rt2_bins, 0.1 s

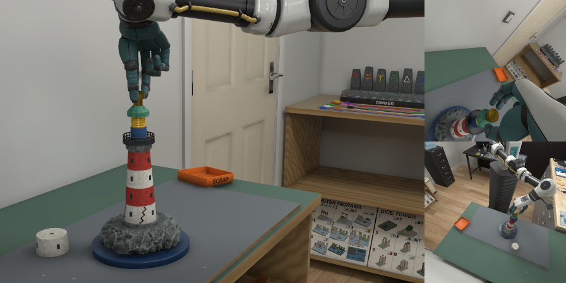R 626 -294 1146, 0 0 -100, -33 -94 0, 34, tips 14 23 124, 23 71 125, 6 72 125, -10 40 66, -21 39 60. Base. Camera 764 618 1268, -28 -93 -22, -96 29 1

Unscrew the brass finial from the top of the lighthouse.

0 128 128 128 128 128 128 173 129 131 128 128 126 128 128 126 128 128 128 128 128 128 128 128 128 128
